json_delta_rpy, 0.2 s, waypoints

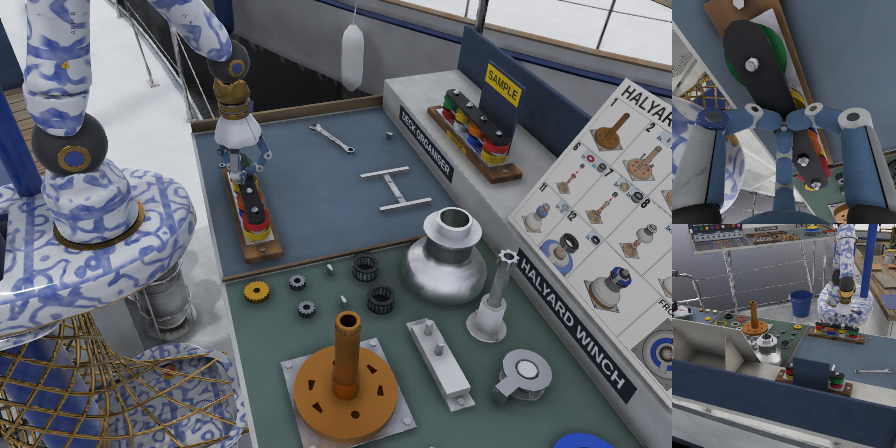R 345 50 932, 0 0 -100, 53 -85 0, 7, tips 0 -12 132, 10 5 132, -10 6 132. Base. Camera 178 -838 1577, 29 69 -66, 92 -38 1

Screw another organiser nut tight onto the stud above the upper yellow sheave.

{"arm": {"position": {"x": 0.2, "y": 0.1, "z": 1.0}, "rotation": {"roll": 0.0, "pitch": 0.0, "yaw": -29.0}, "grip": 0.00, "thumb": {"thumb_x": 0.0, "thumb_y": 9.2, "thumb_z": -6.2}, "index": {"index_x": -12.1, "index_y": -6.8, "index_z": -9.1}, "middle": {"middle_x": 12.6, "middle_y": -7.7, "middle_z": -10.5}}, "base": {"forward": 0.1, "left": 0.0, "turn_left": 0.0}}
